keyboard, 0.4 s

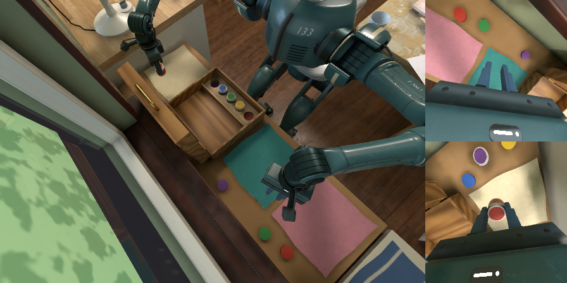R -301 689 594, -6 100 -1, -43 -1 90, 36. L 113 625 66, -17 97 -15, -86 -7 51, 22. Base. Camera 829, -10 93 34, 99 10 0

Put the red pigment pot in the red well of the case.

R> x10 L> d15 f62 s47 e9 l5
